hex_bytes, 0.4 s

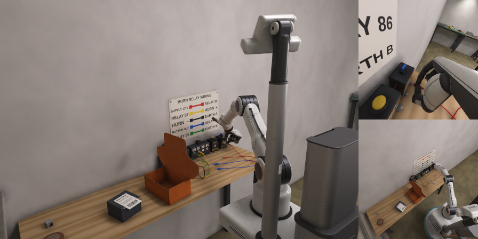R 325 722 1719, -19 95 24, 79 0 62, 0, tips 25 53 154, 29 78 156, 9 65 86, -15 62 77, -32 60 70. Base. Camera 761, -1 28 96, 100 5 0

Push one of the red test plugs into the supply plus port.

7FA7FE801800800800FF17F97E681A7F181A81B80080181B8057F981880380280D800800800
